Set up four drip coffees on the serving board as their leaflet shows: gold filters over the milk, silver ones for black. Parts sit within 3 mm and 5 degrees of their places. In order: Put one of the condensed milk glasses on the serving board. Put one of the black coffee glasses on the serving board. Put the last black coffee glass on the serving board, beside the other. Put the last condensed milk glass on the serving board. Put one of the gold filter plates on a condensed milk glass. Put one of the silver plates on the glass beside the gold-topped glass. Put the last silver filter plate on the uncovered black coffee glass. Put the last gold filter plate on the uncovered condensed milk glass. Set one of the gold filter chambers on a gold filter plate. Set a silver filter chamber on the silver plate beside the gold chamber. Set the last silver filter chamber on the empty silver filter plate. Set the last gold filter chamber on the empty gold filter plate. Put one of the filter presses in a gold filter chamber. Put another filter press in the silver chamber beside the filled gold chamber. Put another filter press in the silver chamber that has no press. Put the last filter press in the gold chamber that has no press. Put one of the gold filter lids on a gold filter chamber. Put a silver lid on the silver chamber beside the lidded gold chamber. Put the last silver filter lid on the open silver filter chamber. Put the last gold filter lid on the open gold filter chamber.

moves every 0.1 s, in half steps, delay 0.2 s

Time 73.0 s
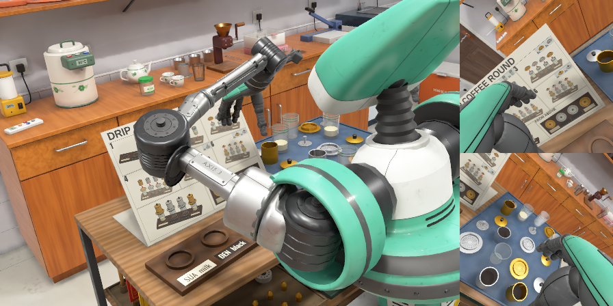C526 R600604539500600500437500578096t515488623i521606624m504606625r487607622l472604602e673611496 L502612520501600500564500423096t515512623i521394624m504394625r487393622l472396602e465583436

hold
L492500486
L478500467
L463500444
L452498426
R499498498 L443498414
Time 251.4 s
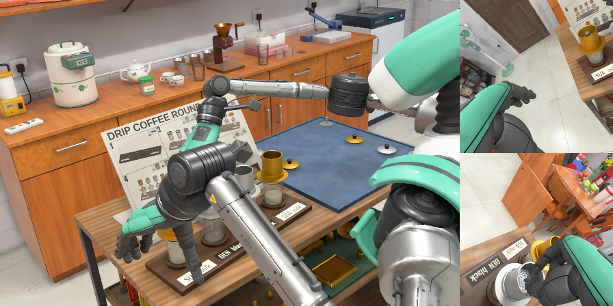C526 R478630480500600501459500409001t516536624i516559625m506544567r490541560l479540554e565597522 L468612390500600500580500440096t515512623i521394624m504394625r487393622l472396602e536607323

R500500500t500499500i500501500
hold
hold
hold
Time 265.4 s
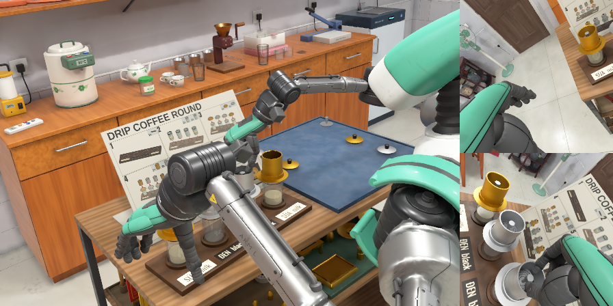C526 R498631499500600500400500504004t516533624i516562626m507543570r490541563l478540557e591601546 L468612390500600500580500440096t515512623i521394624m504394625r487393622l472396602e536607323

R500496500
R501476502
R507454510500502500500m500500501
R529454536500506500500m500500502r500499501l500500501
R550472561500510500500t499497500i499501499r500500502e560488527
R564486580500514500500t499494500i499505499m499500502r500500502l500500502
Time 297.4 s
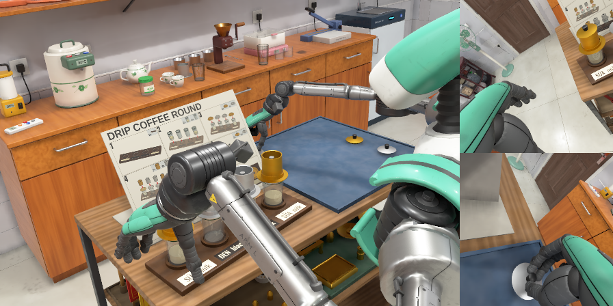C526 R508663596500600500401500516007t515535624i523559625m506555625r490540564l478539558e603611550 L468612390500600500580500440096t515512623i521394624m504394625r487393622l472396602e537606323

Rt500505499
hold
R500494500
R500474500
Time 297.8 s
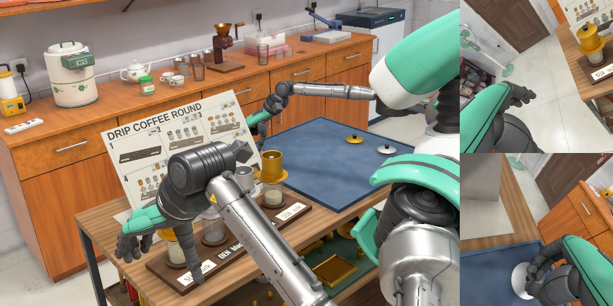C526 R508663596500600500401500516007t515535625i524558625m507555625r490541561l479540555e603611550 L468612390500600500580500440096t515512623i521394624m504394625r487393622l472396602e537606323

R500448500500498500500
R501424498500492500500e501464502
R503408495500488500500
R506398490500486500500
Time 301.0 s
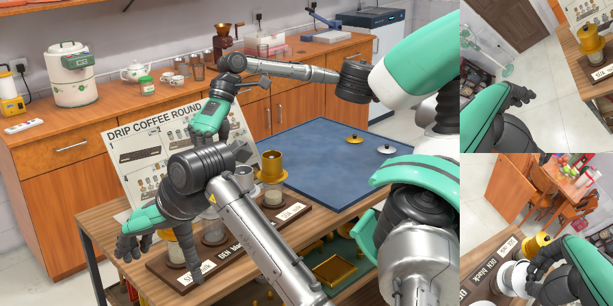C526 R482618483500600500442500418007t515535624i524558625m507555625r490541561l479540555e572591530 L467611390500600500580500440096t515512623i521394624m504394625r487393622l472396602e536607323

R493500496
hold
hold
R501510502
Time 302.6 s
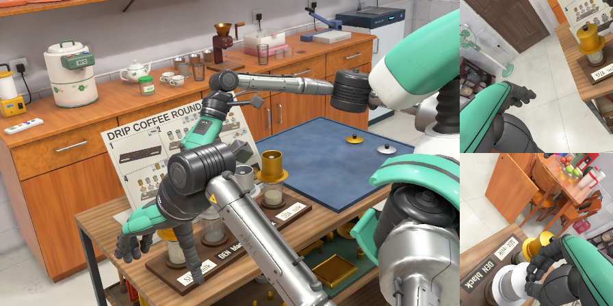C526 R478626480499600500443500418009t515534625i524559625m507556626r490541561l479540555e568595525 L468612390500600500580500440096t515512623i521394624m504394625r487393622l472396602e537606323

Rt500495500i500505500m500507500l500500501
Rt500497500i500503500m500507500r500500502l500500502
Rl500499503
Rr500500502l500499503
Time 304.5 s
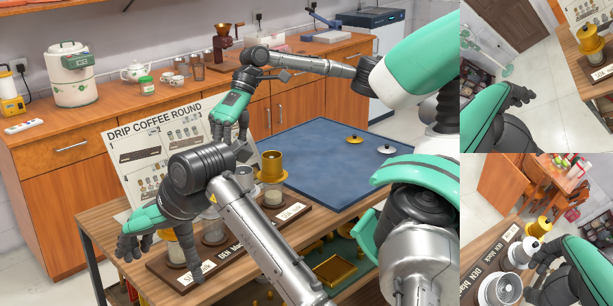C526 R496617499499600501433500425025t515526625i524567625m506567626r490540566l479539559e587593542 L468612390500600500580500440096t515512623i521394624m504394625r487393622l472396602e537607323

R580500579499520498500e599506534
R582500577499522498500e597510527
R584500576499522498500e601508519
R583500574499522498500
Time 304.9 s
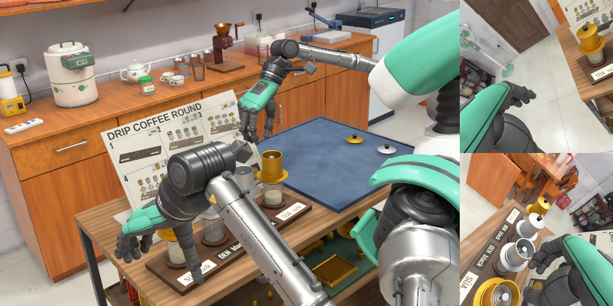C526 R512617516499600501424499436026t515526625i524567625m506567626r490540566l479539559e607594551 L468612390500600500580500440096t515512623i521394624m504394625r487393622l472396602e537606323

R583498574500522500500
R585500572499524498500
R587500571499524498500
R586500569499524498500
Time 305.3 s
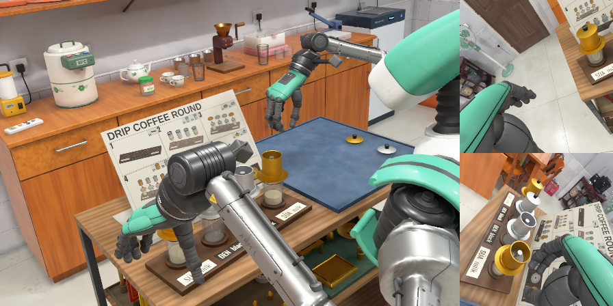C526 R529617532499600501414499449026t515526625i524567625m506567626r490540566l479539559e629597554 L468612390500600500580500440096t515512623i521394624m504394625r487393622l472396602e536607323

R587500567499526498500
R589500566500526500500
R591500564500524500500
R591498564499524498500
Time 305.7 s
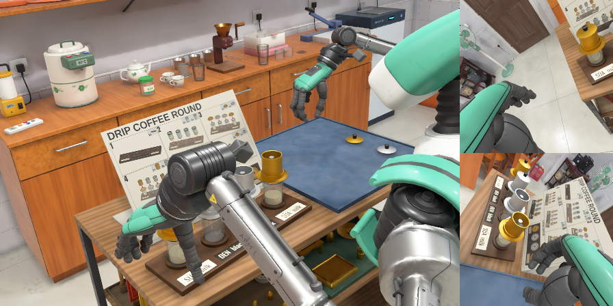C526 R548617546499600500406499466026t515526625i524567625m506567626r490540566l479539559e648599551 L468612390500600500580500440096t515512623i521394624m504394625r487393622l472396602e536607323

R590498562501524498500
R592500561501524498500
R594500561499524498500
R593500559500524500500e552514463
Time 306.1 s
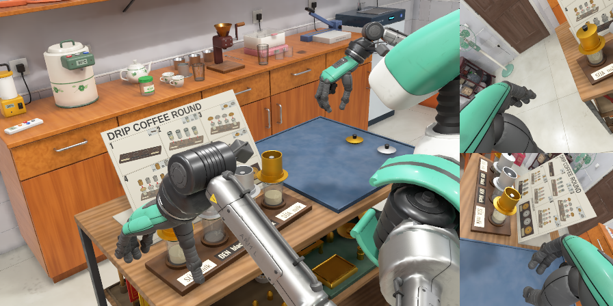C526 R567617560499600500401499483026t515526625i524567625m506567626r490540566l479539559e665601543 L468612390500600500580500440096t515512623i521394624m504394625r487393622l472396602e536607323

R595500556500522500500e545514460
R595500556500522500500e541510461
R597502556499520498500e534506466
R594508553499520498500
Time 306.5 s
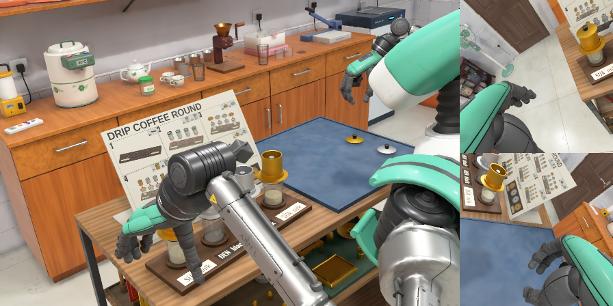C526 R587617572499600501400499500026t515526625i524567625m506567626r490540566l479539559e677603534 L468612390500600500580500440096t515512623i521394624m504394625r487393622l472396602e536607323

R579538544499520498500
R561570533502518499500
R541594522502516499500
R527602513500516500500
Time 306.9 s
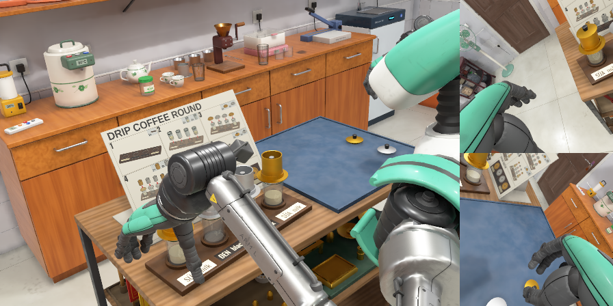C526 R606621583499600500401499515026t515526625i524567625m506567626r490540566l479539559e684604526 L468612390500600500580500440096t515512623i521394624m504394625r487393622l472396602e537606323

R514600506500514500500e517510472
R507590502502512499500
R502572501502508499500
R502554499500506500500
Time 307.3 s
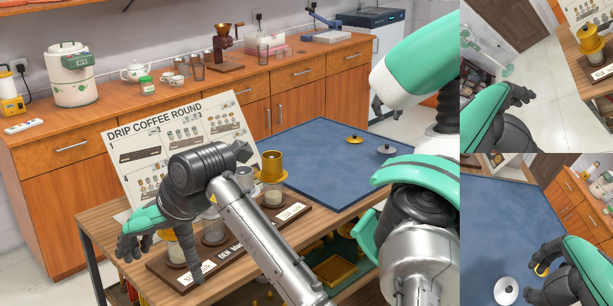C526 R612641586500600500404499526026t515526625i524567625m506567626r490540566l479539559e689606518 L468612390500600500580500440096t515512623i521394624m504394625r487393622l472396602e537606323

R502528499
R500510500
hold
hold
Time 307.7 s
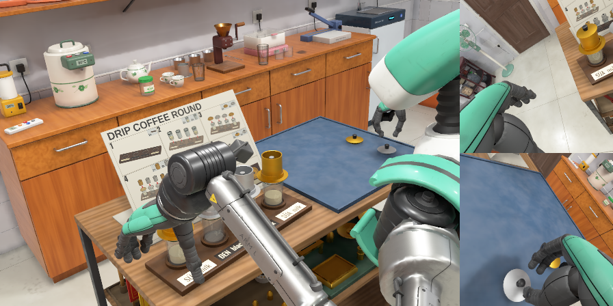C526 R613653586500600500405500531026t515526625i524567625m506567626r490540566l479539559e690606516 L468612390500600500580500440096t515512623i521394624m504394625r487393622l472396602e536606323

R501512502
R501526502
R501532502
R501530502t500503500i500498500m500497500
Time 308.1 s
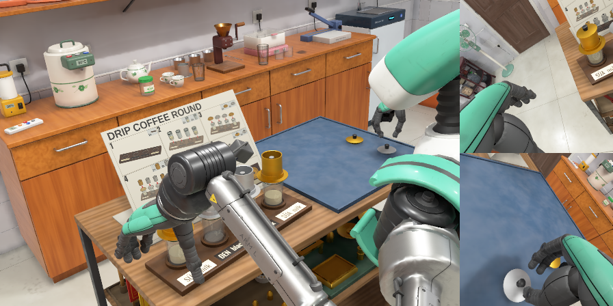C526 R613654587500600501405500531026t515526625i524567625m506567626r490540566l479539559e690606517 L468612390500600500580500440096t515512623i521394624m504394625r487393622l472396602e536606323

R501524502t501506499i499498500m500497499r500500499
R500520500t500502500r499500500
R500514500
R500510500
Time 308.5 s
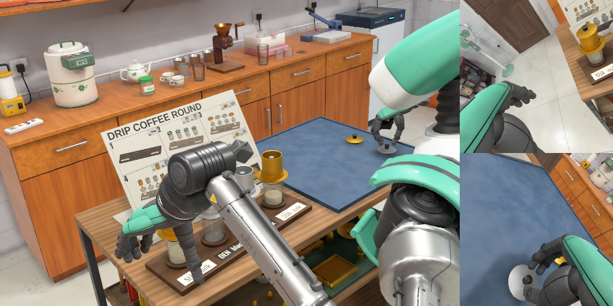C526 R613660587500600500405500531021t515529624i524565625m506565626r490540566l479539559e690606517 L468612390500600500580500440096t515512623i521394624m504394625r487393622l472396602e536606323

R500506500
hold
hold
Rt500503500i500498500m500498501
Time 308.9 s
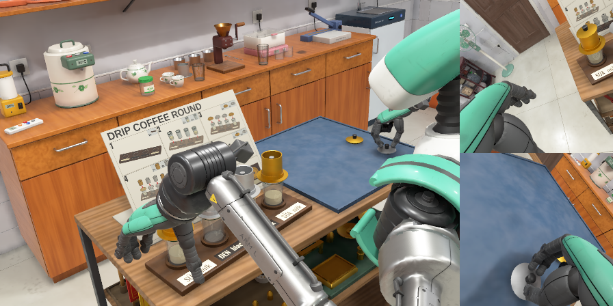C526 R613663587500600501405500531020t515529625i523565625m506564625r490540566l478539559e690606517 L468612390500600500580500440096t515512623i521394624m504394625r487393622l472396602e536606323

Rt500506500i500495500m500496501
Rm500495500
Rt500506500i500495500m500494500
Rt500505500i500495500m500494500
Rt500501500i501500500m500495500
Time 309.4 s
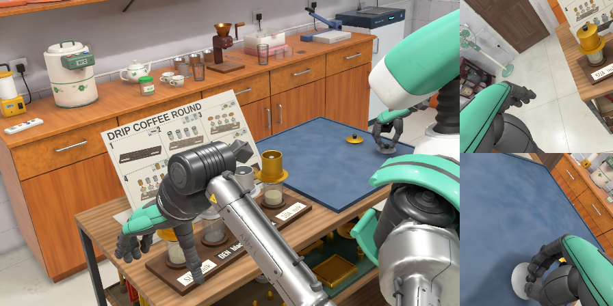C526 R613663587500600501405499531012t515534625i523561625m506561626r490540566l478539559e690606517 L468612390500600500580500440096t515512623i521394624m504394625r487393622l472396602e536606323

Rt500500499m500494499
Rt500506498i500496499m500498499
Rt501509498i499495499r500500498l500500498
Rt500507499m500500499r500500497
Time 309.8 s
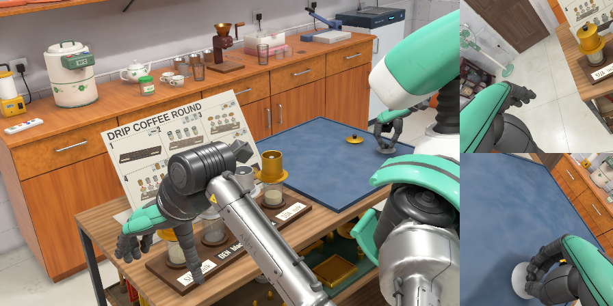C526 R613663587500600501405499531008t515534625i524560626m506555626r490540566l478539559e690606517 L468612390500600500580500440096t515512623i521394624m504394625r487393622l472396602e536606323

Rm500498499l501500497
Rr500500497
hold
R500494500
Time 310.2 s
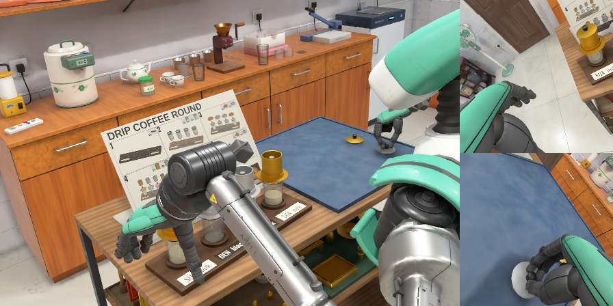C526 R613663587500600501405499531005t514537625i524559626m506555625r490540564l478540557e690606517 L468612390500600500580500440096t515512623i521394624m504394625r487393622l472396602e536606323

R500472500
R499446498500498500500t502506498r500501499l500501499e501504498
R496420495500496500500e500502500
R492402494500496500500e497500505
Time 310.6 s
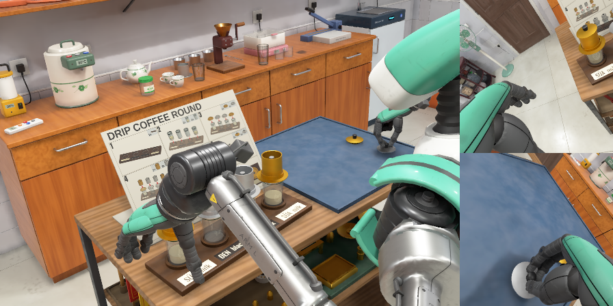C526 R613661587500600501405499531005t514536625i524559626m506554625r490540562l479540556e690606517 L468612390500600500580500440096t515512623i521394624m504394625r487393622l472396602e536606323

R484394488499494498500e493496512
R474394480499494498500e486496523
R461398472500492500500
R450406462500492500500
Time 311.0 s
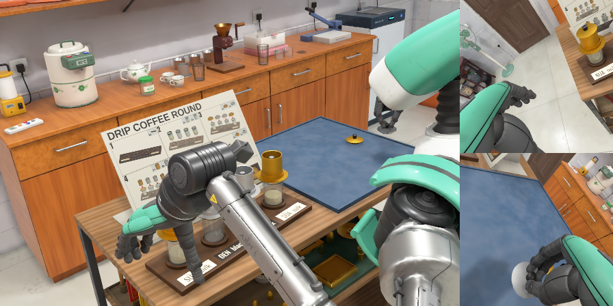C526 R611642586500600501404499528005t515537625i524559626m506554625r490541561l478541555e689606518 L468612390500600500580500440096t515512623i521394624m504394625r487393622l472396602e536607323

R436420451498492501500
R426436444498490501500
R418454436500490500500
R413470433500490500500
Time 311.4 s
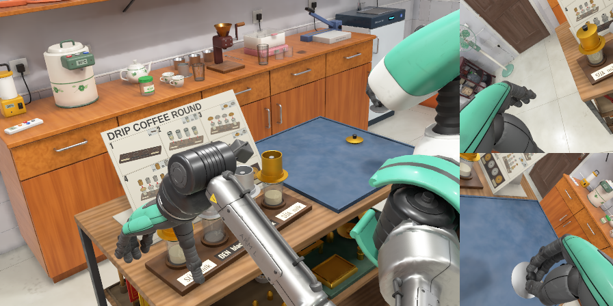C526 R601622578500600501403500523005t515537625i524559626m506554625r490541561l478541555e685604524 L468611390500600500580500440096t515512623i521394624m504394625r487393622l472396602e536607323

R410484432498490501500
R410492430498490501500
R410496430500490500500
R410498430500490500500
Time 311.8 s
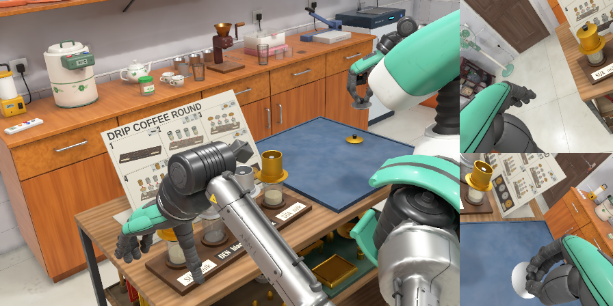C526 R583615564500600501401500515005t515537625i524559626m506554625r490541561l478541555e678602533 L468612390500600500580500440096t515512623i521394624m504394625r487393622l472396602e536607323

R410500430501490502500
R410500430501490502500
R412500429500490500500e417486544
R410498430500490500500e413482539
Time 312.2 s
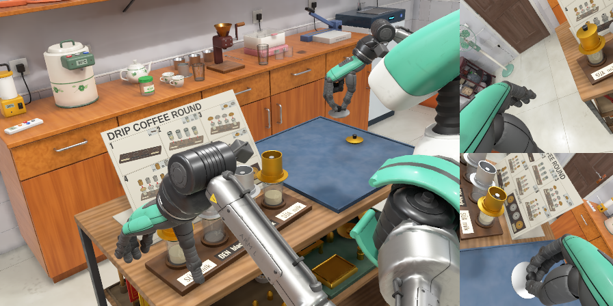C526 R564615549500600501400500508005t515537625i524559626m506554625r490541561l478541555e665600543 L468612390500600500580500440096t515512623i521394624m504394625r487393622l472396602e536607323

R410498430501490502500
R409502428501490502500
R409498428499490502500m500500499
R410498430498490501500
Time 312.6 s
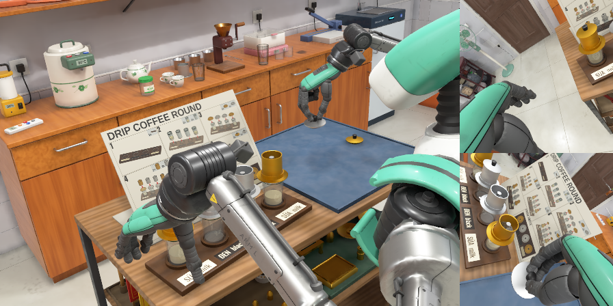C526 R545615535501600501400501501005t515537625i524559626m506554625r490541561l478541555e646597551 L468612390500600500580500440096t515512623i521394624m504394625r487393622l472396602e536607323

R412500429500490500500
R412502429501492502500e398480491
R410502430501494502500
R410502432501494502500
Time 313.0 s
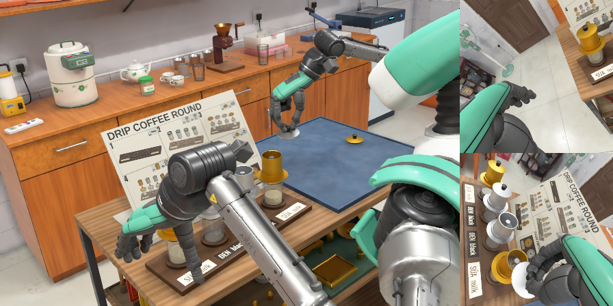C526 R526615520501600501400501493005t515537625i524559626m506555625r490541561l478541555e623595554 L468612390500600500580500440096t515512623i521394624m504394625r487393622l472396602e536607323

R416506436501494502500
R424508443501494502500
R441512454
R458514468
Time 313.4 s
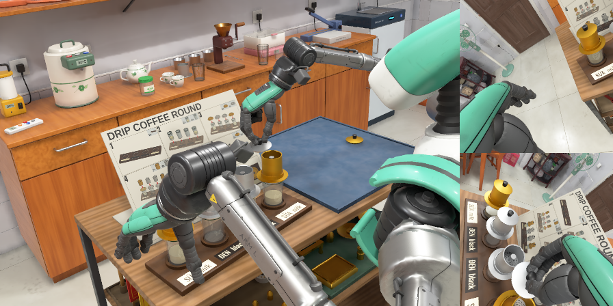C526 R507615505501600501401501489005t515537625i524559626m506555625r490541561l478541555e602592549 L468612390500600500580500440096t515512623i521394624m504394625r487393622l472396602e536607323

R479510485499500502500e483496490
hold
hold
hold
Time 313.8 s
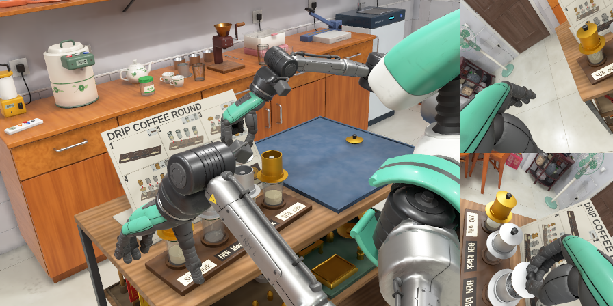C526 R498618498501600501401501487005t515537625i524559626m506555625r490541561l478541555e592591545 L468612390500600500580500440096t515512623i521394624m504394625r487393622l472396602e536607323

R501512502
R501524502
R502528501
R502524501
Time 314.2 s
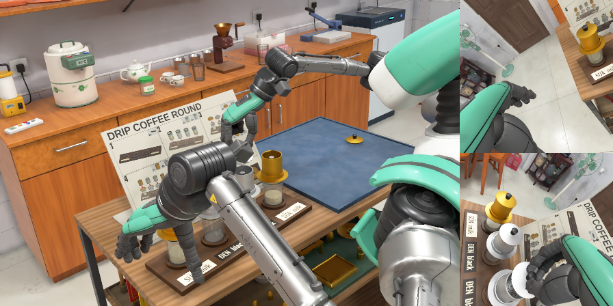C526 R498619498500600501401500487005t515537625i524559626m506555625r490541561l478541555e592591545 L468612390500600500580500440096t515512623i521394624m504394625r487393622l472396602e536607323

R502520501
R502516501
R500512500
R500508500t501504499i499496499m500499500
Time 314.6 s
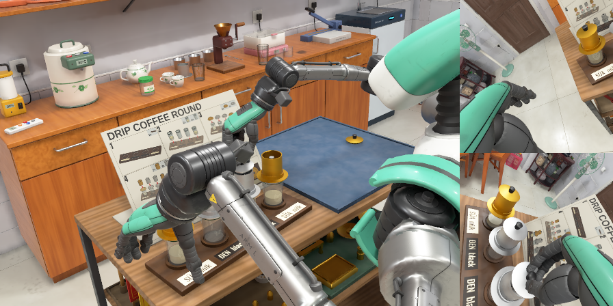C526 R498624498500600501401500487005t515537625i524559626m506555625r490541561l478541555e593594546 L468612390500600500580500440096t515512623i521394624m504394625r487393622l472396602e536607323

R500504500t500501500i500499500m500499500
Rt500499500i500501500m500501500
Rt500499500i500501500m500502500
Rt500498500i500502500m500503500
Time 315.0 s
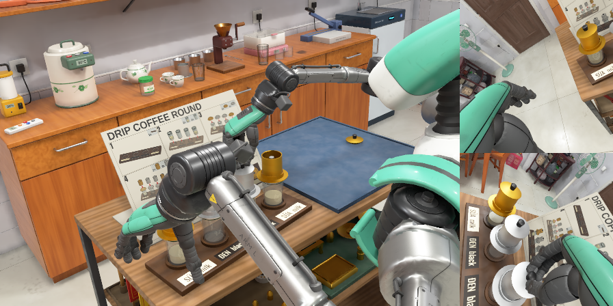C526 R498626498500600501401500487006t515536625i524560626m506555625r490541561l478541555e593595546 L468612390500600500580500440096t515512623i521394624m504394625r487393622l472396602e536607323

Rt500498500i500502500m500503500
Rt500494500i500505500m500506500r500500501l500500501
Ri499503499m500506500r500500502l500500502
hold
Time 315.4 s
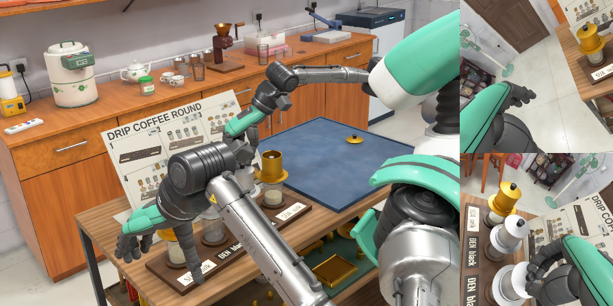C526 R498626498500600501401500487010t515534625i525562626m506558625r490541561l478541555e593595546 L468612390500600500580500440096t515512623i521394624m504394625r487393622l472396602e536607323

Rr500500502l500500502
Rr500500502
Ri500499500m500501500r500500502
Rr500500502l500499501
hold
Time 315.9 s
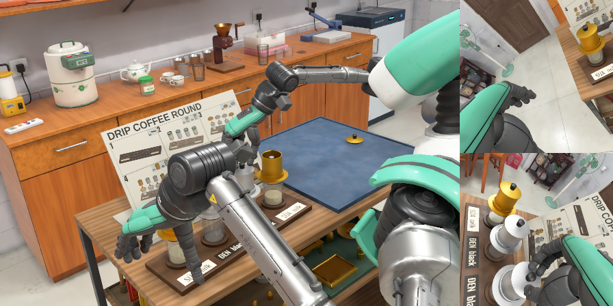C526 R498626498500600501401500487020t515529625i524564625m506564625r490541565l478540558e593595546 L468612390500600500580500440096t515512623i521394624m504394625r487393622l472396602e536607323

hold
R504476501l501500501
R512454507
R537452527
R563468547t500498499i500503500m500502500l500499501
R583484560t500497499m500503500e586504532
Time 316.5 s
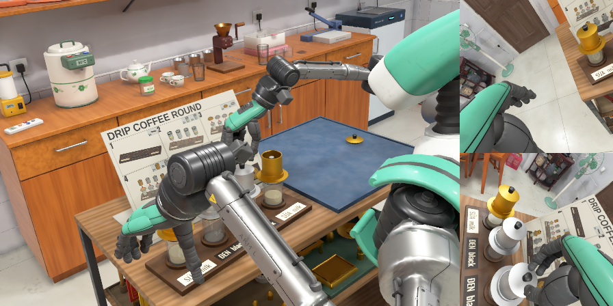C526 R499622499500600501401500487020t515529625i524564625m506564625r490541566l479540559e594593546 L468612390500600500580500440096t515512623i521394624m504394625r487393622l472396602e536607323

R589494564e600506530
R590500568i500501500
R588502569
R585500572
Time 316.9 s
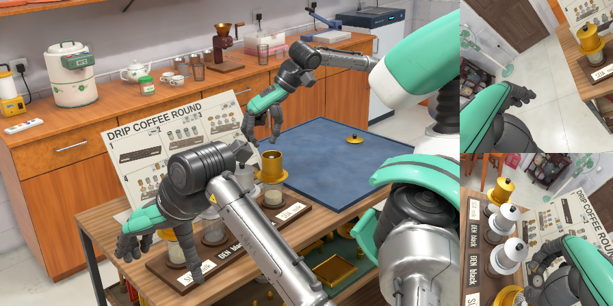C526 R514617510499600501401499487025t514527624i524567625m506567625r490541566l478539560e611594552 L468611390500600500580500440096t515512623i521394624m504394625r487393622l472396602e537606323

R583500574
R584500576
R582500577
R579500580
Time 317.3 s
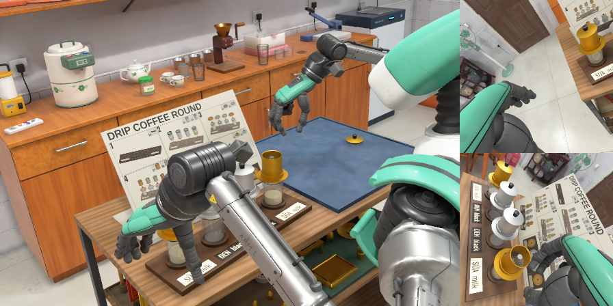C526 R532617525499600501401499487026t514526624i524567625m506567625r490541566l478539560e632598554 L468612390500600500580500440096t515512623i521394624m504394625r487393622l472396602e536607323

R577500582
R576500585
R571500584
R570500586
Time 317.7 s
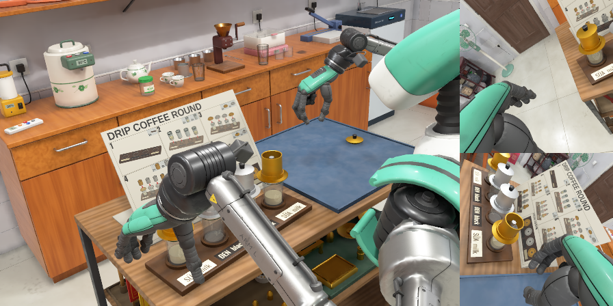C526 R549617541499600501401499487026t514526624i524567625m506567625r490541566l478539560e651600550 L468612390500600500580500440096t515512623i521394624m504394625r487393622l472396602e536607323

R568500587
R565500590
R563500590
R561500593
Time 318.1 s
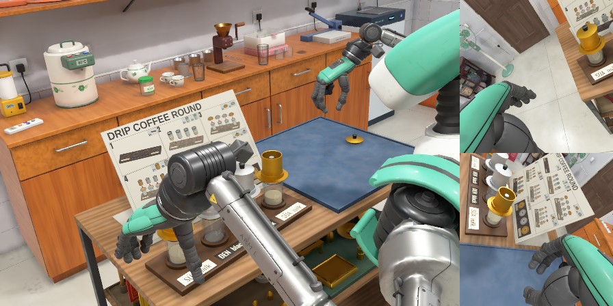C526 R564617559499600500401499487026t514526624i524567625m506567625r490541566l478539560e663601544 L468612390500600500580500440096t515512623i521394624m504394625r487393622l472396602e536607323

R558500594
R556500596
R554500597
R550500598
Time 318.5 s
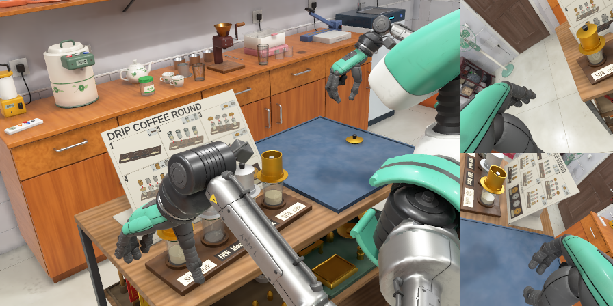C526 R577617579499600500401499487026t514526624i524567625m506567625r490541566l478539560e666601543 L468612390500600500580500440096t515512623i521394624m504394625r487393622l472396602e536607323

R546508595
R537538581
R528570563
R518594541
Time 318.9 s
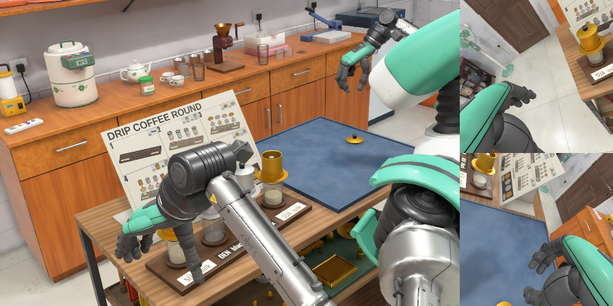C526 R587618599499600500401499487026t514526624i524567625m506567625r490541566l478539560e660601546 L468612390500600500580500440096t515512623i521394624m504394625r487393622l472396602e536607323

R511602524
R507600510
R504590505
R501572502
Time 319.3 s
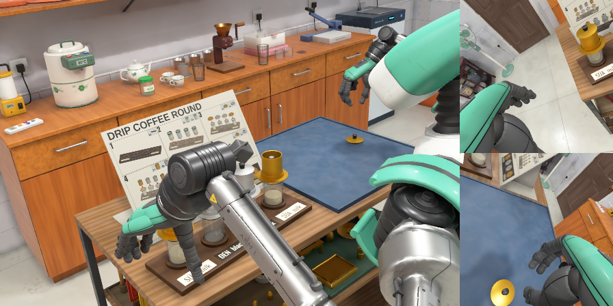C526 R592636609499600500401499487026t514526624i524567625m506567625r490541566l478539560e659603546 L468612390500600500580500440096t515512623i521394624m504394625r487393622l472396602e536607323

R501554502
R500530500
hold
hold
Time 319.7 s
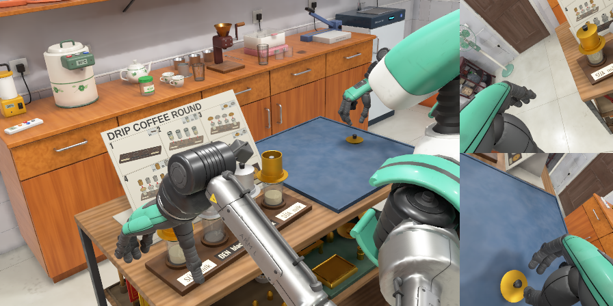C526 R592652610499600500401499487026t514526624i524567625m506567625r490541566l478539560e661605546 L468612390500600500580500440096t515512623i521394624m504394625r487393622l472396602e536607323

R502498499
hold
hold
hold
R500498500
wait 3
R500514500
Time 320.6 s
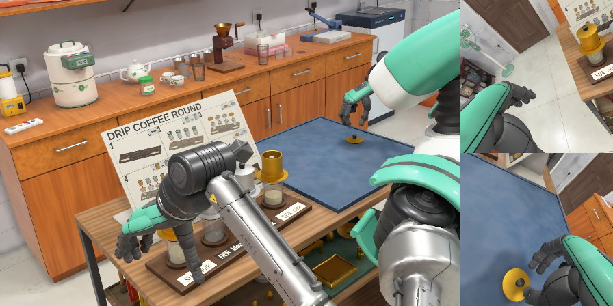C526 R592653610499600500401499487026t514526624i524567625m506567625r490541566l478539560e661605546 L468612390500600500580500440096t515512623i521394624m504394625r487393622l472396602e536607323

R500528500
R500536500
R498532501t501502500i500498500m500498500
R500526500i500499500m500499500l501500499
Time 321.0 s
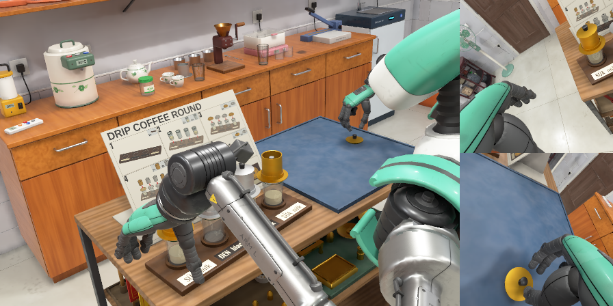C526 R592657610499600500401499487026t514526624i524567625m506567625r490541566l478539560e661605546 L468612390500600500580500440096t515512623i521394624m504394625r487393622l472396602e536607323

R500518500t501503500i500498500m500499500r500500498l501501498
R500514500t500499500i501500500m500501500r500499500l501500500
R500510500t500502500i500498500m500498500r500500499l500500499
R500506500t500500501i500499500m500499500r500500501l500500501
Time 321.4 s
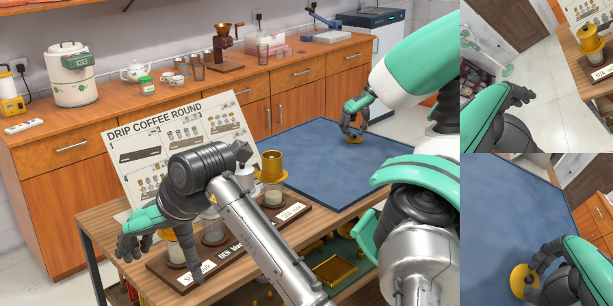C526 R592662610499600500401499487022t515529624i524565625m506566625r490541565l479539559e660606546 L468612390500600500580500440096t515512623i521394624m504394625r487393622l472396602e536607323

Rt500502500i499498500
Rt500503500i500498500m500499500r500500498l500500499
Rt500502500i500497500m500498500r500500501l501500500
Rt500504500i500495500m500496500r500500501l500500501
